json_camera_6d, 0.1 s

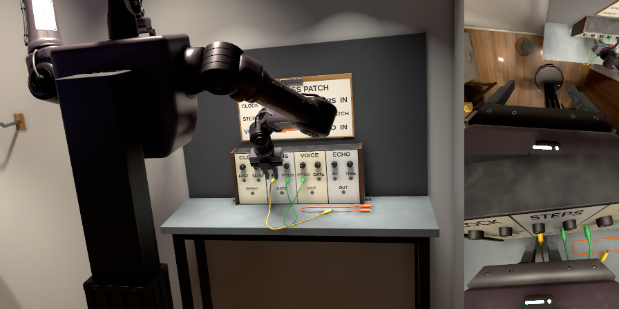R 140 74 1764, 24 68 70, 95 -3 -30, 21. L -307 -314 1619, 10 96 24, 96 -3 -28, 110. Base. Camera 640, -10 -96 -24
{"right": {"position": [0.140, 0.074, 1.764], "rotation": [0.183, -0.736, 0.652, 0.954, -0.028, -0.299], "gripper": 0.021}, "left": {"position": [-0.307, -0.314, 1.619], "rotation": [0.263, -0.262, 0.929, 0.959, -0.033, -0.281], "gripper": 0.110}, "base": [0.000, 0.000, 0.000]}

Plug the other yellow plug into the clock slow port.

{"right": {"position": [0.148, 0.062, 1.732], "rotation": [0.269, -0.737, 0.620, 0.918, 0.001, -0.397], "gripper": 0.021}, "left": {"position": [-0.307, -0.315, 1.618], "rotation": [0.263, -0.261, 0.929, 0.959, -0.033, -0.281], "gripper": 0.110}, "base": [0.000, 0.000, 0.000]}
